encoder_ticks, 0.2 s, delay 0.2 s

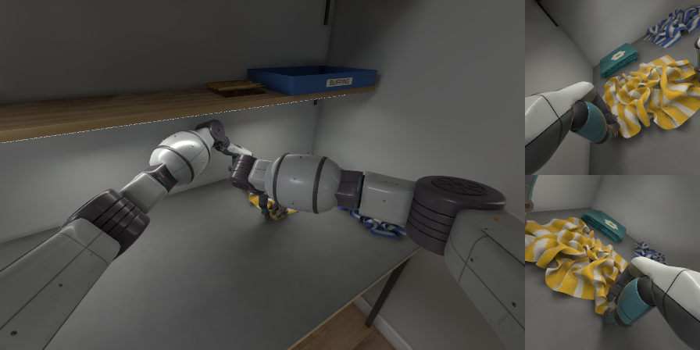R joints 112 14 -93 82 49 -103 119, 830 27 821, 0 -1 -100, 62 -79 1, 15, tips 21 34 154, 30 67 155, 6 72 155. L joints 101 20 -47 45 72 -68 -35, 1016 174 859, 0 -1 -100, -69 73 0, 0, tips 18 -51 153, 30 -58 153, 3 -60 154. Torso joints 371. Base. Head 6 32. Camera 243 9 1344, 85 9 -52, 10 -99 0
3326,2203,992,2978,2610,876,3401,15,21,34,154,30,67,155,6,72,155,3197,2280,1513,2560,2867,1276,1650,0,18,-51,153,30,-58,153,3,-60,154,371,0,0,2048,2113,2407

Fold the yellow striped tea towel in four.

3324,2205,989,2973,2605,880,3396,0,21,45,153,30,61,154,6,65,154,3198,2277,1513,2555,2867,1277,1648,0,26,-89,134,28,-37,142,7,-48,147,371,0,0,2048,2113,2408
